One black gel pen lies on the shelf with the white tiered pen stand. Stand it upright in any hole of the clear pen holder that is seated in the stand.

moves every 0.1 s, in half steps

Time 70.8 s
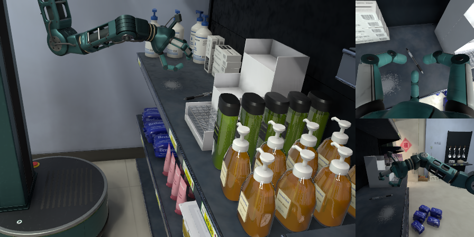C527 R515582522582558493471531410039t500472636i524514636m476514636e404576531

Re515540494
Re515540494
Re517538493
Re517538493
Re519538494
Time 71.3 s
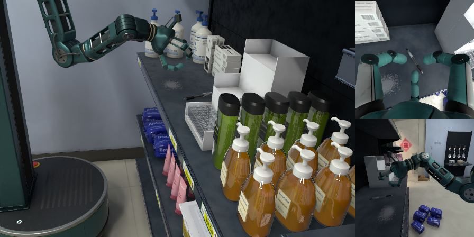C527 R515582522581558493471531410039t500472636i524514636m476514636e409586530

Re520538492
Re522538493
Re522536491
Re524536491
Re522532493
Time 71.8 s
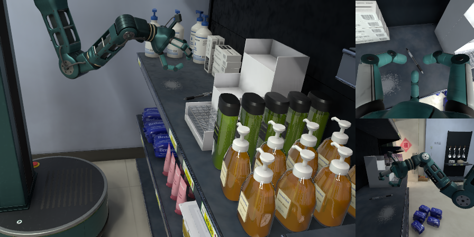C527 R515582522582557493471531410039t500472636i524514636m476514636e414595528

Re519526494
Re516522495
R500502500e515520494
Re512518496
Re512514496
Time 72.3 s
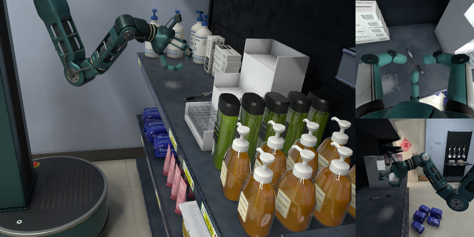C527 R515582522582558493471531410039t500472636i524514636m476514636e419601526

Re510512495
Re510512497
hold
Re505508497
hold
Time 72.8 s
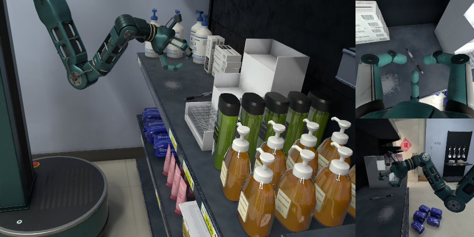C527 R515582522582557493471531410039t500472636i524514636m476514636e421603525

hold
hold
hold
R511504499502500513500
R523508499503500528500
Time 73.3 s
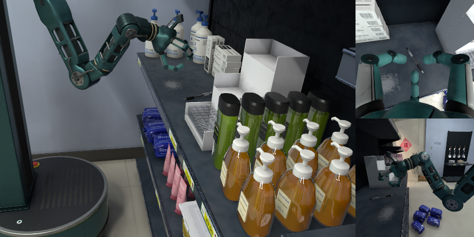C527 R516583522580560494470531410039t500472636i524514636m476514636e423603525

R535510497503500541500
R539514496505500548500
R542516495505500553500
R544522496505500554500
R544526496505500554500
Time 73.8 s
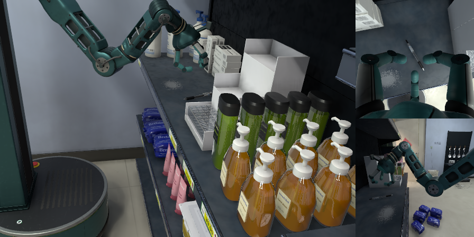C527 R526588521544590497458517411039t500472636i524514636m476514636e446587520

R543530498505500553500
R541532497504500550500
R537532498504500546500
R530528498503500535500
R522522497502500526500
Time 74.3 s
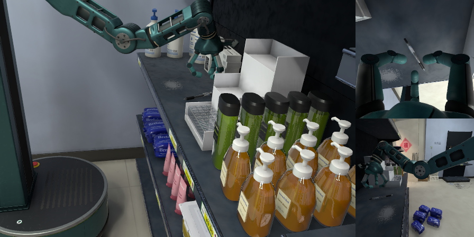C527 R534596520505600500454502411039t500472636i524514636m476514636e463565519

R511514498501500515500
R504506499
R502504501500500500500
hold
hold
hold
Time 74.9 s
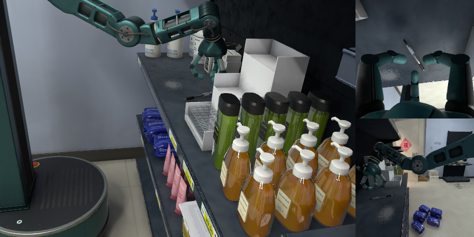C527 R535598520500600500455500411039t500472636i524514636m476514636e466559519

hold
R496520513
R494542525
R493562527
R497564516500502500500
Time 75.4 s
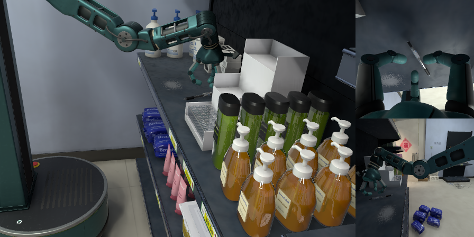C527 R534607524500600500455500411039t500472636i524514636m476514636e464564521

R498554506
R499538502
R500520500
R500510500
hold
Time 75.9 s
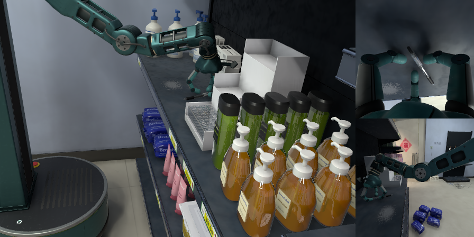C527 R534614525500600500454500411039t500472636i524514636m476514636e462567522

hold
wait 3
R499504502t500505500i496498500m504498500
R497508501
R498510499t500504500i496498500m504498500
Rt500503500i496498500m504498500
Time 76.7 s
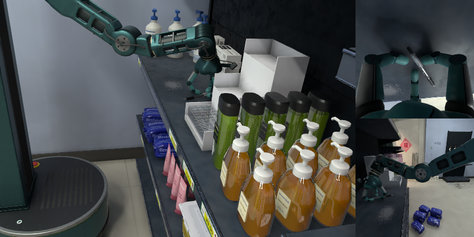C527 R534615525500600500454500411031t500477636i521512636m479512636e462568522

R500504500t500503500i496498500m504498500
Rt500503500i496498500m504498500
Rt500503500i496498500m504498500
Rt500504500i496498500m504498500
R500500500t500504500i496498500m504498500
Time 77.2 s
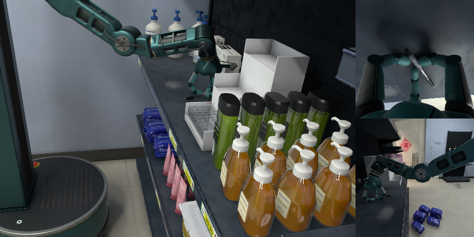C527 R534616525500600500454500411019t500482636i515509636m485509636e462568522

Rt500504500i496498500m504498500
Rt500504500i501500500m504498500
Rt500505500m505497500
Rt500505500
Rt500505500m505497500
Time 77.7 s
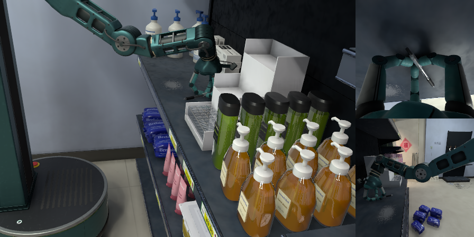C527 R534615525500600500454500411012t500487637i515509637m489506637e462568522

Rt500505500m505497500
Rt500505499m505497499
Rt500501499m501499499
Rt500503497i494497497m504497496
Rt500505495i490494494m508495493
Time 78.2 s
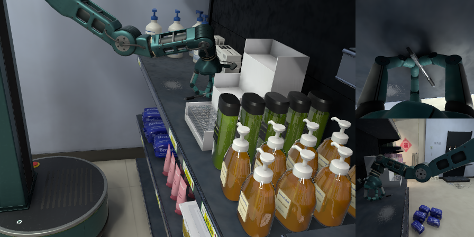C527 R534615525500600500454500411007t500491637i516509637m493504637e462568522

Rt500507494i488493492m511494491
hold
Rt500508494
R500498500
R499482497
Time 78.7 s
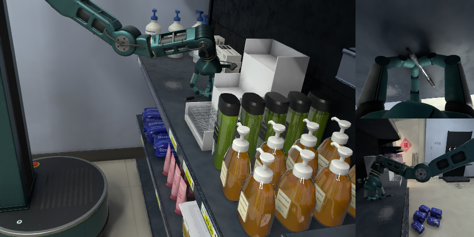C527 R534615525500600500454500411006t500492636i515509636m493504637e462568522

R498462493
R496440482503502492500
R493428470508504484500
R487422451515506469500
R482422435519508456500
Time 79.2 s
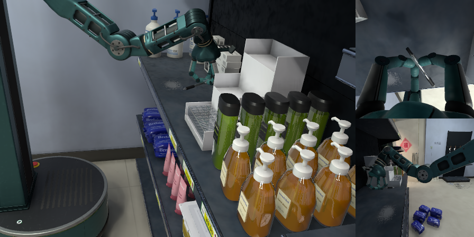C527 R532598517516598507452514413006t500492636i515509636m493504637e459571517

R478426421522508448500
R476428414522508446500
R476434408522508446500
R478442404522510446500
R477450399524510447500
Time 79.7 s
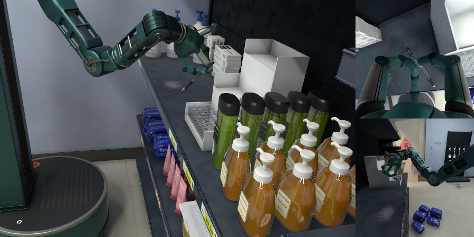C527 R528582497556580520460548422006t500492636i515509636m493504637e443581502

R477454399525510445500
R478462402523510444500
R481472407523510444500
R482482416523510444500
R485492425523510444500
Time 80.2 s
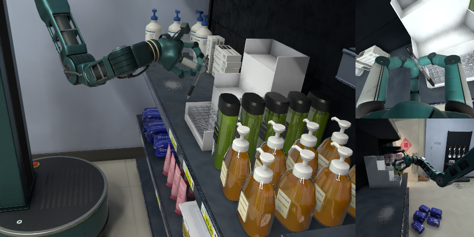C527 R524572474588540528485577438005t500493636i515509636m494504636e429586493

R488500443522510448500
R491508459519508456500
R494514475513508467500
R498514487510506476500
R499510496
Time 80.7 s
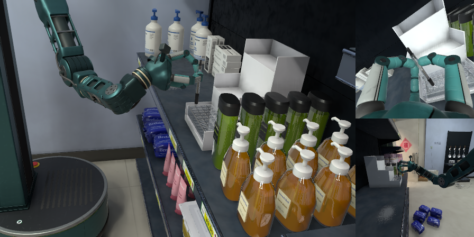C527 R522573463597502524510586451005t500493636i515509636m494504636e426588492

R501504498502500494500
hold
hold
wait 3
R500502500
R496506499
